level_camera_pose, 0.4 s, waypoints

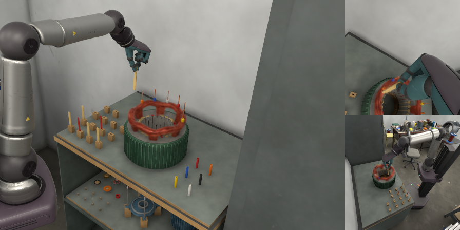R -93 610 1276, 2 100 2, 69 -3 72, 0, tips 15 41 124, 16 53 126, 6 45 63, -10 43 56, -22 42 51. Base. Camera 951, 4 54 84, 100 -7 0
R477653569502600502569497572000t500500500i500500500m500500500r500500500l500500500 B500500500

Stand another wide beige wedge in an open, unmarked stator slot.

R505661562504600503573495568000t501511496i502488495
